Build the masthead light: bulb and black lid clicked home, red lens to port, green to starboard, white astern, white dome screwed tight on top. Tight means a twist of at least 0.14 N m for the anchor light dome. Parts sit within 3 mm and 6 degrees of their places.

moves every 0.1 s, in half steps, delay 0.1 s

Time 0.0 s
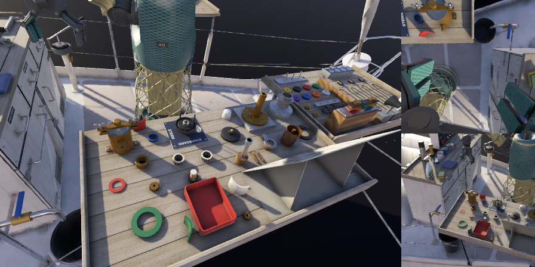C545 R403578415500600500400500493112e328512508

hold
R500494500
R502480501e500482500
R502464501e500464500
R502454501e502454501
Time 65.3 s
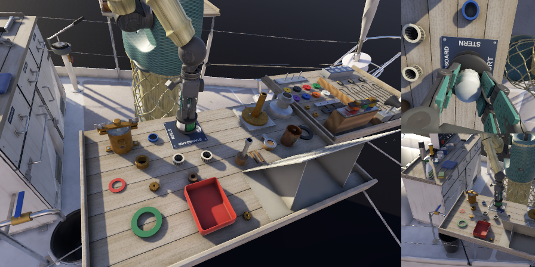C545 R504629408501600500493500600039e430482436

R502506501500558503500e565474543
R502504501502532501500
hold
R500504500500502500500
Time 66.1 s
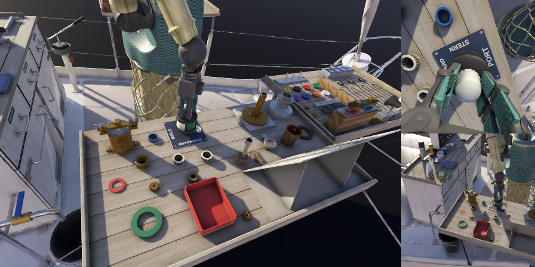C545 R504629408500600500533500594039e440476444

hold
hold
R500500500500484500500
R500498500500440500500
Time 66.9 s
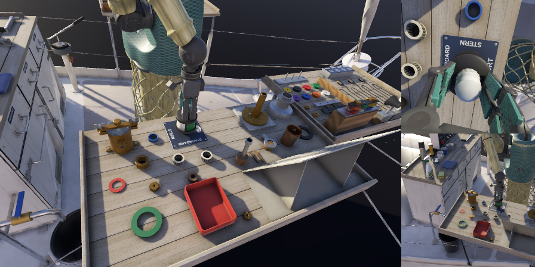C545 R504629408500600500469500595056e428482435

R502500501500384500500e426560442
R500500500500382500500e434562448
R500502500500384500500
R502500501500386500500e451556459
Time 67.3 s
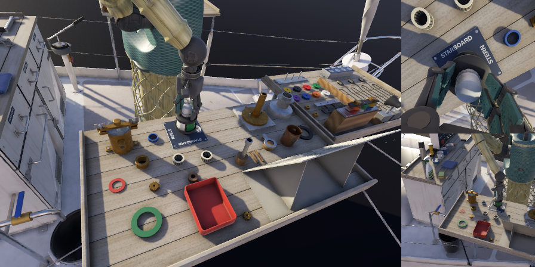C545 R504629408500600500406500535056e413495423

R503500502500388500500
R500500500500390500500e460554466
R500500500502392501500
R500500500502392501500e470548474
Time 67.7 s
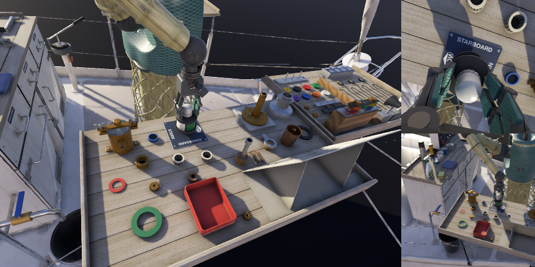C545 R504629408500600499412500452056e404506415

R502500501500392500500
R500500503500394500500e475542477
R500500503500392500500
R500502500500394500500e479540481
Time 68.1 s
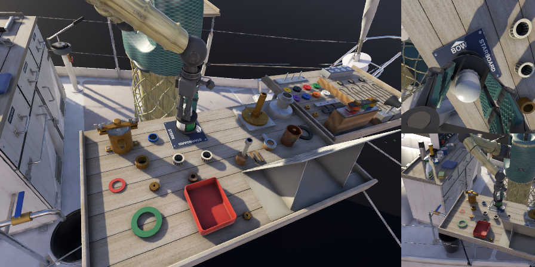C545 R504629408500600500475500403056e398516409

R503500500500396500500
R500500500500398500500e484534488
R502500501500396500500
R499500502500396500500e487534487
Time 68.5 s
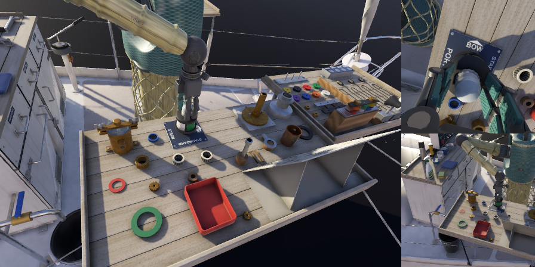C545 R504629408500600500551500414056e394523406

R500500500500398500500
R500500500500398500500e490528490
R502500501500398500500
R502500501502398501500e490526490
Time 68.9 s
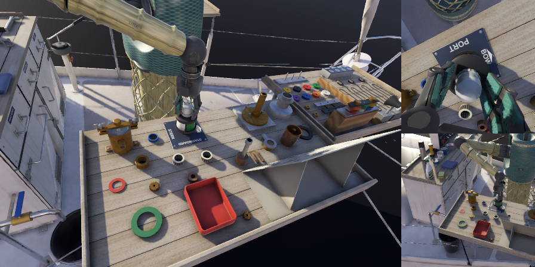C545 R504629408500600499597500475056e391530404

R502498501500398500500
R500500500500396500500e491524493
R500500500500396500500
R502500501500398500500e493524492
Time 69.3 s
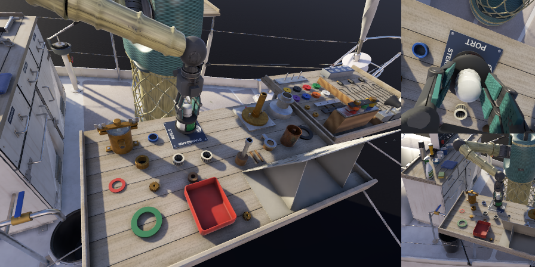C545 R504629408500600500586500551056e390535402

R502500501500400500500
R499500502500428500500
R500500500500470500460
R502500501500494500460
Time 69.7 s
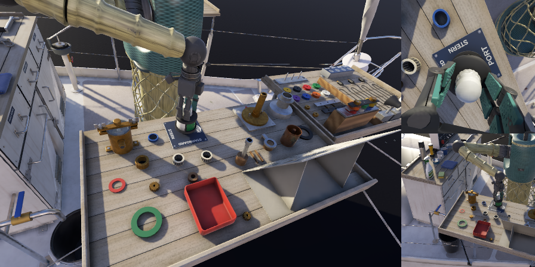C545 R504629408500600500534500594056e388539401

R502500501500500500460
R500500500500500500490
R500500500500502500490e501506498
R500500500500532500490e503502500
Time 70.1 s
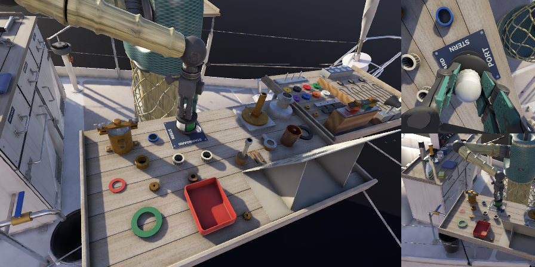C545 R504629409500600500531500595039e388539401

R500502500500574500500
R500504500500596500500e506482505
R500504500500602500500
R500504500500604500500e508482506
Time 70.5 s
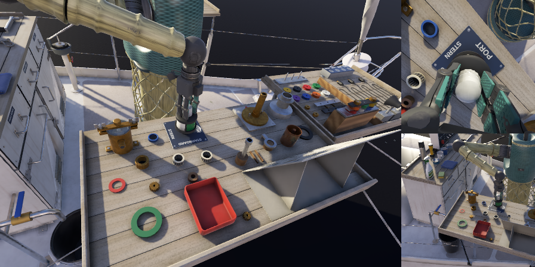C545 R504629409500600500570500572039e389537401

R500504500500606500500
R500504500500604500500e508480506
R500504500500604500500
R500504500500604500500e509478507
